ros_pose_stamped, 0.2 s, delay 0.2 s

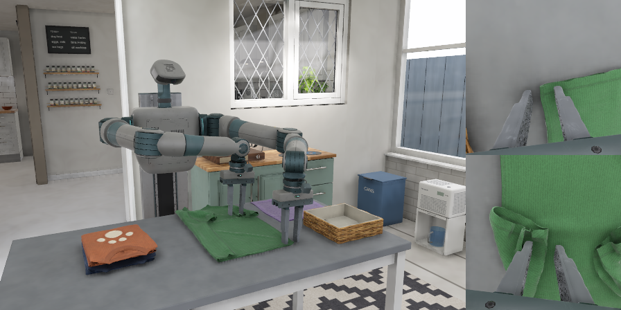R 469 206 22, 0 -6 -100, 2 -100 6, 34. L 764 299 14, 1 -4 -100, 13 -99 5, 34. Base. Camera 1800 -228 517, -94 30 -19, 31 95 -1
right_pose: {position: {x: 0.4693, y: 0.2062, z: 0.0217}, orientation: {x: 0.999, y: 0.009, z: 0.002, w: 0.031}}
right_gripper: {position: 0.0344}
left_pose: {position: {x: 0.7642, y: 0.2988, z: 0.0140}, orientation: {x: 0.998, y: 0.065, z: 0.001, w: 0.022}}
left_gripper: {position: 0.0341}
base: {forward: 0.0000, left: 0.0000, turn_left: 0.000}

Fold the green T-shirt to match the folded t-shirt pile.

right_pose: {position: {x: 0.4692, y: 0.2060, z: 0.0170}, orientation: {x: 0.999, y: 0.008, z: 0.002, w: 0.031}}
left_pose: {position: {x: 0.7641, y: 0.2988, z: 0.0136}, orientation: {x: 0.998, y: 0.065, z: 0.001, w: 0.022}}
left_gripper: {position: 0.0340}
